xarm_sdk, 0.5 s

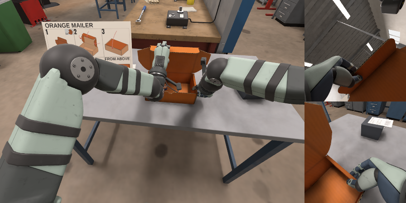R 634 -131 57, 53 51 -68, 25 -86 -45, 10, tips 12 26 104, 17 46 105, 3 50 105, -10 48 102. L 680 19 220, 98 -10 -16, -16 0 -99, 0, tips 12 -32 104, 17 -42 105, 4 -43 104, -11 -42 103. Base. Camera 132 10 495, 67 9 -73, 13 -99 0
right.set_servo_cartesian([633.8, -130.8, 56.8, -146.6, -35.6, -4.7])
right.set_gripper_position(101)
right.move_thumb(12.4, 25.8, 104.0)
right.move_index(16.6, 46.5, 104.7)
right.move_middle(3.2, 49.6, 104.8)
right.move_ring(-10.2, 48.5, 101.8)
left.set_servo_cartesian([680.2, 18.8, 220.0, -99.2, -1.0, -95.4])
left.set_gripper_position(0)
left.move_thumb(12.4, -31.9, 103.7)
left.move_index(17.3, -42.1, 104.8)
left.move_middle(4.2, -42.7, 103.5)
left.move_ring(-11.4, -41.9, 102.8)
base.move(0.0, 0.0, 0.0)

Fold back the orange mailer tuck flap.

right.set_servo_cartesian([634.6, -131.1, 56.1, -145.9, -35.5, -5.0])
right.set_gripper_position(0)
right.move_thumb(14.4, 44.8, 97.0)
right.move_index(17.4, 36.2, 100.5)
right.move_middle(4.2, 42.6, 101.8)
right.move_ring(-10.6, 45.9, 101.0)
left.set_servo_cartesian([678.7, 17.2, 208.1, -102.2, -1.2, -95.8])
left.move_thumb(12.6, -34.7, 102.8)
left.move_index(18.0, -40.9, 104.8)
left.move_middle(4.2, -41.5, 103.4)
left.move_ring(-11.4, -40.8, 102.8)
base.move(0.1, -0.1, 0.0)
